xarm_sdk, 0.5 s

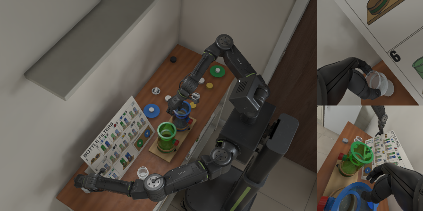R 409 13 210, -3 -13 -99, 50 86 -13, 30, tips 13 18 104, 20 61 105, 5 60 105, -8 34 55, -18 32 49. L 617 564 92, 0 0 -100, -99 -12 0, 44, tips 13 -10 105, 20 -67 105, 6 -67 105, -8 -33 53, -17 -33 47. Base. Camera 21 826 1704, 28 -45 -85, -85 -53 0
right.set_servo_cartesian([409.3, 13.5, 209.8, -172.8, 2.2, 149.8])
right.set_gripper_position(315)
right.move_thumb(12.7, 17.9, 104.3)
right.move_index(19.9, 60.6, 105.5)
right.move_middle(4.9, 60.2, 105.2)
right.move_ring(-8.4, 33.7, 54.7)
right.move_little(-17.6, 32.4, 49.1)
left.set_servo_cartesian([617.3, 564.2, 91.6, -179.9, -0.1, -83.1])
left.set_gripper_position(464)
left.move_thumb(13.1, -10.3, 104.7)
left.move_index(19.7, -66.8, 105.4)
left.move_middle(5.6, -66.9, 105.1)
left.move_ring(-8.1, -33.5, 52.6)
left.move_little(-17.2, -32.8, 47.4)
base.move(0.0, 0.0, 0.0)

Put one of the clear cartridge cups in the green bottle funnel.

right.set_servo_cartesian([408.6, 13.1, 242.6, -172.8, 2.2, 149.8])
right.move_thumb(12.6, 17.4, 104.3)
right.move_index(19.3, 60.1, 106.2)
right.move_middle(4.8, 60.3, 105.2)
right.move_ring(-8.5, 33.8, 54.9)
right.move_little(-17.5, 32.5, 49.4)
left.set_servo_cartesian([617.2, 563.9, 137.1, -179.9, -0.1, -83.1])
left.set_gripper_position(306)
left.move_thumb(13.7, -22.6, 103.6)
left.move_index(19.0, -60.5, 104.3)
left.move_middle(5.5, -59.3, 103.3)
left.move_ring(-8.0, -33.4, 49.8)
left.move_little(-17.4, -33.4, 44.1)
base.move(-0.1, 0.0, 0.0)
